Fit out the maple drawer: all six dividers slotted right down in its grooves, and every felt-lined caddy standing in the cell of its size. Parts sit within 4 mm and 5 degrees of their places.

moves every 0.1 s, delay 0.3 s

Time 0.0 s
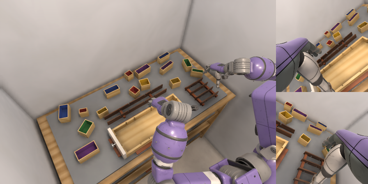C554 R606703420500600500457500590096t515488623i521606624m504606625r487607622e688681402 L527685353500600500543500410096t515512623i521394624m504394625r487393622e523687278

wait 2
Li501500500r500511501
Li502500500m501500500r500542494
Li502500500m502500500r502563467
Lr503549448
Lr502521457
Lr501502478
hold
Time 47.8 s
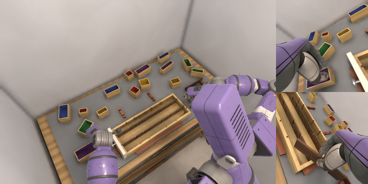C554 R575741403500600500404500528001t517541623i522558624m504556621r490540567e671689397 L450728341501600500568499427014t514472624i521444625m504443626r490460566e479686249

R443501472500479501500
R443501472500480500500
R442499471499480501500
R443502471499480501500
R443501471499480501500e432501497
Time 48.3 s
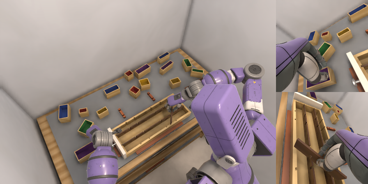C554 R546742388501600499400500492001t517541623i522558624m504556621r490540567e637678410 L450728341501600500568499427014t514472624i521444625m504443626r490460566e479687249

R444501472500480501500e434505492
R444501472500480501500e436510487
R445503473499481500500
R448504475499482500500
R455506477500484501500
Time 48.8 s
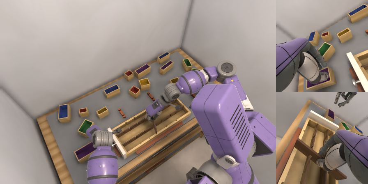C554 R517742373501600498410500457001t517541623i522558624m504556621r490540567e603679408 L450728341501600500568500427014t514472624i521444625m504443626r490460566e479686249

R468508483500489501500
R480510489500493501500
R491507497
hold
hold
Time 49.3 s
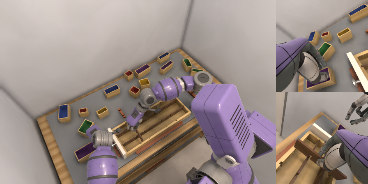C554 R494745362502600497424500435001t517541623i522558624m504556621r490540567e580689398 L450728341501600500568499427014t514472624i521444625m504443626r490460566e479686249

hold
hold
R500500500501500500500
R500502499504499499500
R501504498506498498500e494489495
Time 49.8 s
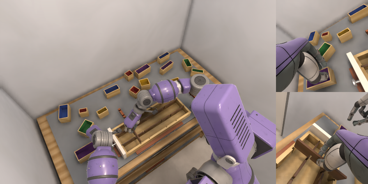C554 R493746361502600498425500434001t517541623i522558624m504556621r490540567e580690398 L450728341501600500568499427014t514472624i521444625m504443626r490460566e479686249

R501505498506498499500e495492496
R500504499e497497498
R499504499501501500500
R499502499500502500500
R499502499500503500500
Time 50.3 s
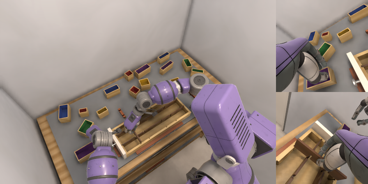C554 R493748361503600505427506432001t517541623i522558624m504556621r490540567e578687396 L450728341501600500568499427014t514472624i521444625m504443626r490460566e479686249

R499502499500503500500
R500502500
R502502500498499499500
R502503500498498499500
R500503500498497499500
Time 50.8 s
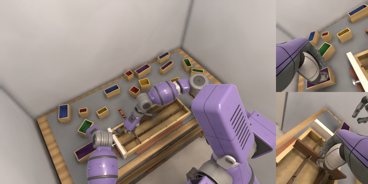C554 R493749361504600505424506435001t517541623i522558624m504556621r490540567e578687396 L450728341501600500568499427014t514472624i521444625m504443626r490460566e479686249

R499502499498497499500
R498502499498497499500
R500502500498499500500
R502503502498502502500
hold
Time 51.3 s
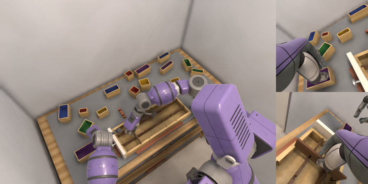C554 R493750360505600501427505431001t517541623i522558624m504555621r490540567e577690396 L450728341501600500568499427014t514472624i521444625m504443626r490460566e479686249

R502502501499501501500
hold
hold
hold
R500502500
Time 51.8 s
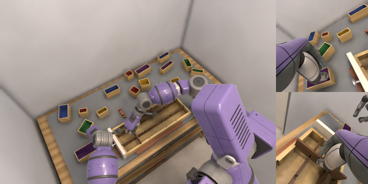C554 R494751361503600499426502433001t517541623i522558624m504555621r490540567e579691397 L450728341501600500568499427014t514472624i521444625m504443626r490460566e479686249

R500504500
R499506500
R499506500
R500506500
R500506500
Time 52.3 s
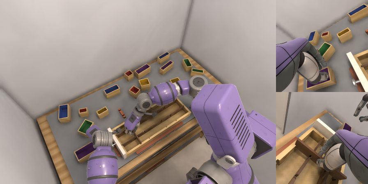C554 R494753361503600499426502433001t517541623i522558624m504555621r490540567e579692397 L450728341501600500568499427014t514472624i521444625m504443626r490460566e479686249

R500506500
R500506500
R500506500
R499506500
R499506500501500499500
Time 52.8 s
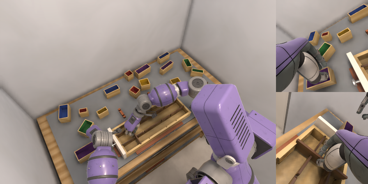C554 R493756361503600499426502433001t517541623i522558624m504555621r490540567e578694397 L450728341501600500568499427014t514472624i521444625m504443626r490460566e479686249

R500506500
R500506500
R500506500
R500505500
R500503500
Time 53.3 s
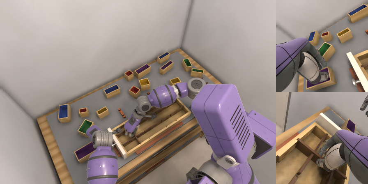C554 R493759361504600500426503433001t517541623i522558624m504555621r490540567e578696396 L450728341501600500568499427014t514472624i521444625m504443626r490460566e479686249

hold
R500500500
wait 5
Rt499494500i500503500m500504500
Rt499495499i499503500
Rt500496499i499504500m501504500
Rt499493500i499503500m500504500
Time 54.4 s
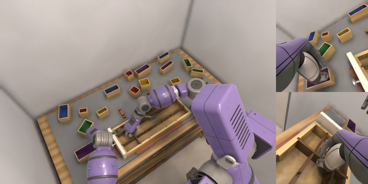C554 R493759361504600500426503433002t517540623i522558624m504556621r490540567e577696396 L450728341501600500568499427014t514472624i521444625m504443626r490460566e479686249

Rt498494501i500504500m500504502
Rt498495502i500502501m499501502
Ri500499501m500499501
Rt499499501i500497500m500499501
Ri500499500
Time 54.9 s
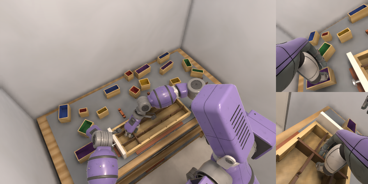C554 R493759361504600500426503433018t515531623i521564624m504562623r490540567e577696396 L450728341501600500568499427014t514472624i521444625m504443626r490460566e479686249

Ri500500501m500500501
Rm500501501
Ri500501501m500501502
R500499500
R500494500t500499500
R500486500
R500476500
R500469501
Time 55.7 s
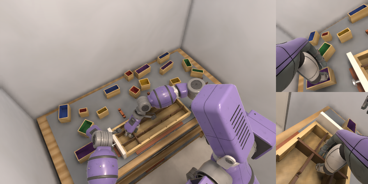C554 R493759361504600500426503433018t514530624i521563626m504563626r490540567e578696396 L450728341501600500568499427014t514472624i521444625m504443626r490460566e479686249

R500464501
R500463500e503480501
R500471500e502483500
R500480500e500486499
R500490500e499494499
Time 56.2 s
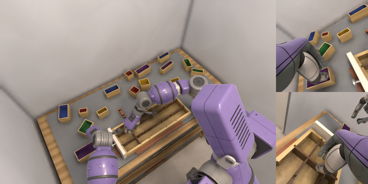C554 R493745361504600500426503433019t514529624i521563626m504562626r490540567e579688397 L450728341501600500568499427014t514472624i521444625m504443626r490460566e479686249

Re501498500
hold
hold
B500500499
B500503491
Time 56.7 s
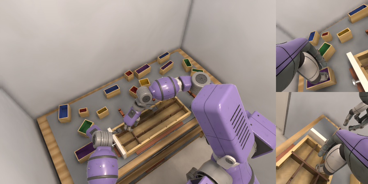C554 R493738361504600500426503433019t514529624i521563626m504562626r490540567e579685397 L450728341501600500568499427014t514472624i521444625m504443626r490460566e479686249

B499507475
B498513456
B498517442
B498520432
B498521430
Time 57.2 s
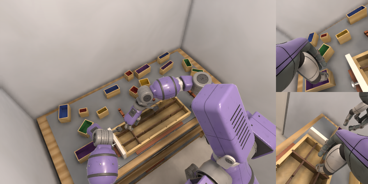C554 R496738365504600500423503436019t514529624i521563626m504562626r490540567e584685396 L451728346501600500565499424014t514472624i521444625m504443626r490460566e475686255

R500500500 B498520433
B499518441
B499513456
B499508473
hold
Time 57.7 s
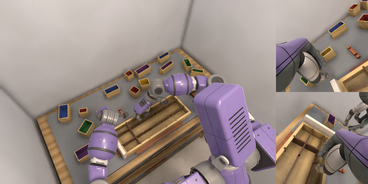C554 R509738380504600499410503456019t514529624i521563626m504562626r490540567e603685390 L462728373501600500545499411014t514472624i521444625m504443626r490460566e464686278

hold
hold
hold
hold
hold
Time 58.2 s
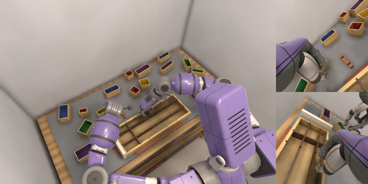C554 R514738384504600499408503461019t514529624i521563626m504562626r490540567e606685389 L466728379501600500539499408014t514472624i521444625m504443626r490460566e462686283

R507500506500503500500t501501500i502501500m502502500
R515501513500506500500
R526502523500511500500
R535502529500514501500i501500500e539494507
R543502537500518501500
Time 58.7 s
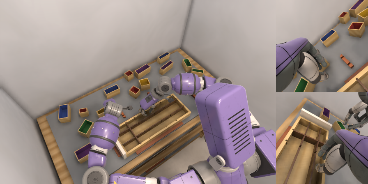C554 R516738386504600499406503465020t515529624i523564626m506564626r490540567e609684389 L466728379501600500540499408014t514472624i521444625m504443626r490460566e462686283

R547503540500519500500
R550504543500521500500
R550503542501521500500e547495497
R551503543501521500500e545494494
R550503542501520500500e539496493
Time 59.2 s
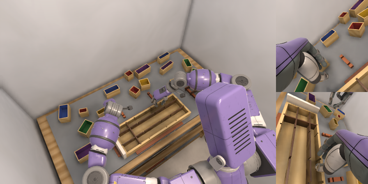C554 R538739404502600498400502495020t515529624i524564626m506564626r490540567e632683391 L466728379501600500539499408014t514472624i521444625m504443626r490460566e462686283

R548503542500520500500
R548503542500520500500
R549503542501520500500
R550503543501521500500e526501491
R551503543501521500500e523499491
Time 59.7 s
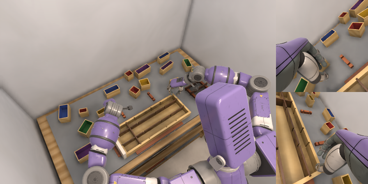C554 R563741426501600498405501531020t515529624i524564626m506564626r490540567e652682388 L466728379501600500539499408014t514472624i521444625m504443626r490460566e462686283

R549502542501520500500e517500493
R549504541501520499500e514502493
R548506541501520499500e510503495
R540512535501517500500
R532518528501514500500
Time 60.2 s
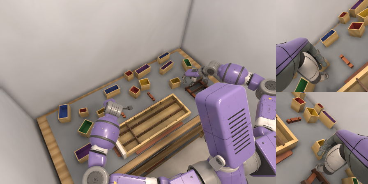C554 R589742447500600499423501563020t515529624i524564626m506564626r490540567e663683383 L466728379501600500539499408014t514472624i521444625m504443626r490460566e462686283

R517521515
R505519505
R499512500
R499505499500501500500
hold
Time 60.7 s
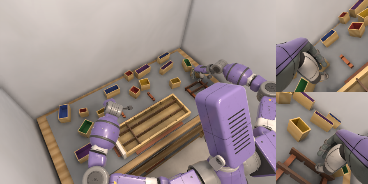C554 R603750459500600500436500577020t515529624i524564626m506564626r490540567e664687383 L466728379501600500539499408014t514472624i521444625m504443626r490460566e462686283

hold
R500503500
R500508500
R500514500
R499517500501500500500
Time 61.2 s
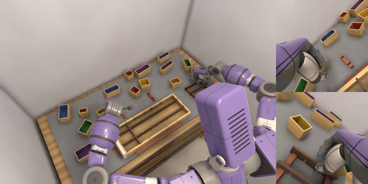C554 R603752458500600500437500578020t515529624i524564626m506564626r490540567e664688383 L466728379501600500539499408014t514472624i521444625m504443626r490460566e462686283

R500517500
R500513500
hold
R500502500
hold
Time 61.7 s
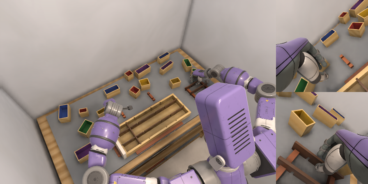C554 R603760458500600500437500577020t515529624i524564626m506564626r490540567e663691384 L466728379501600500539499408014t514472624i521444625m504443626r490460566e462686283

hold
Rt501509499i498495499m498493497
Rt502513498i498493498
Rt502513497i498493498m499493497
Rt502513496i499493497m500493496
Rt502514495i499493497m500493496
Rt501515494i499493497
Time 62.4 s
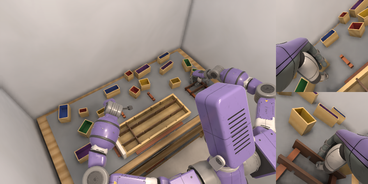C554 R603760458500600501437499577005t516539623i522559624m504558623r490540567e663691384 L466728379501600500539499408014t514472624i521444625m504443626r490460566e462686283

Rm500493496
Ri500493497
hold
hold
R500492501e500494500
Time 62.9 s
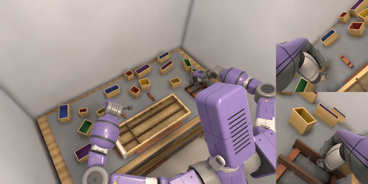C554 R603760458500600501437499577001t516541623i522558623m504556622r490540567e663691384 L466728379501600500539499408014t514472624i521444625m504443626r490460566e462686283

R499482500e501488499
R497469498500498500500
R493463493500496500500
R481463482499491500500
R469468472499486500500
R461481465499482500500
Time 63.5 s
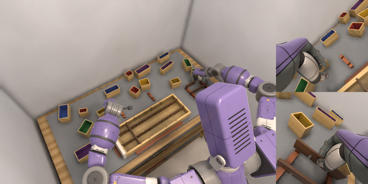C554 R602751458500600501436499576001t517541623i522558623m504556621r490540567e664687383 L466728379501600500539499408014t514472624i521444625m504443626r490460566e462686283

R458492462500480500500e493495504
R457499460499479500500e489496505
R457500460499479500500e486498506
R458501461499479501500e484500507
R458502461499480501500
